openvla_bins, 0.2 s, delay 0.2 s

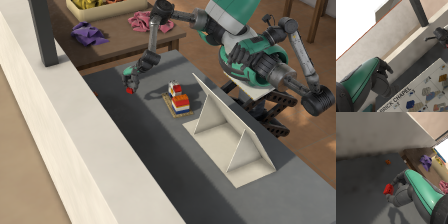R -171 -110 1875, -2 77 63, -85 -34 40, 13, tips 15 28 124, 15 69 125, 7 44 64, -10 41 57, -21 41 52. L 248 -166 1456, -34 79 51, 89 11 43, 24, tips 15 -20 124, 15 -74 125, 6 -43 74, -10 -40 66, -21 -39 60. Base. Camera 1189, 0 -78 -63

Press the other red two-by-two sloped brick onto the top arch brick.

165 110 129 129 92 99 0 128 128 128 128 128 128 128 128 128 128 128 128 128 129 127 128 128 128 128 128 128 62 128 128 128 128 128 128 128 128 128 128 128 128 128 128 128 128 128 128
